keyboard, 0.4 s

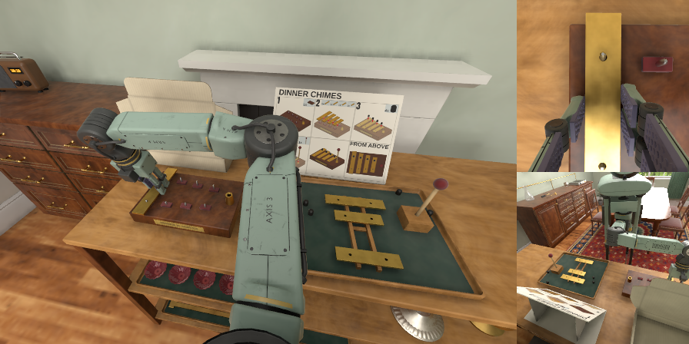R -316 465 480, 6 95 30, 98 0 -19, 36. Base. Camera 534, 0 65 76, 100 0 0

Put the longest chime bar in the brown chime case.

> f1 z15
